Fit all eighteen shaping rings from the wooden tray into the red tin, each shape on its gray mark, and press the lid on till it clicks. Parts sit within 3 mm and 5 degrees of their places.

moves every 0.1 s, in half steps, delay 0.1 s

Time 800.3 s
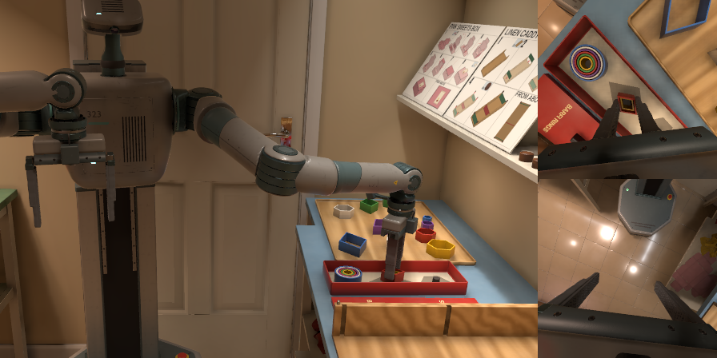C518 R406609512500600500595500532128e322549504 L588669582499600501552500585036e509589553

hold
L498506501
hold
hold
L501500502500500500500
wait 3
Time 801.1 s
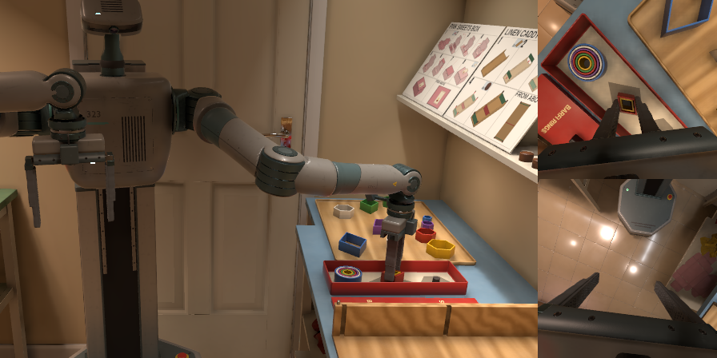C518 R406609512500600500595500532128e322549504 L588669582500600501552500585036e509590554

L499498503
hold
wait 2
L498498501500500500510
L498498501500500500507
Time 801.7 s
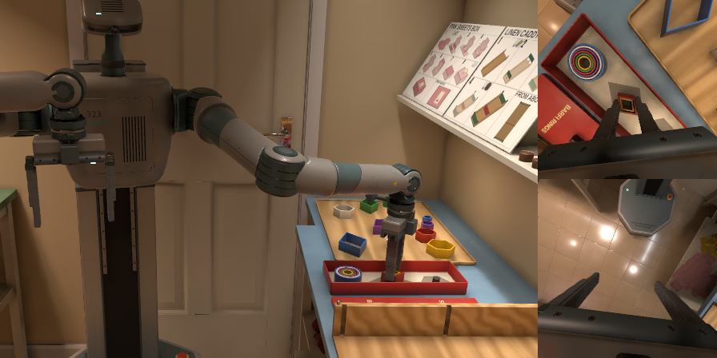C518 R406609512500600500595500532128e322549504 L588669582500600500552500585036e509590553

hold
hold
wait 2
L499490503
L496480501
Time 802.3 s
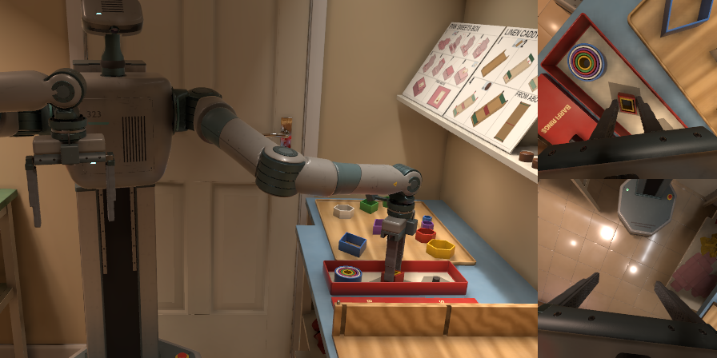C518 R406609512500600500595500532128e322549504 L588670582500600500552500585043e509590553

L497464503
L498454507500498500500
L505460528500492500500
L511476553500484500500
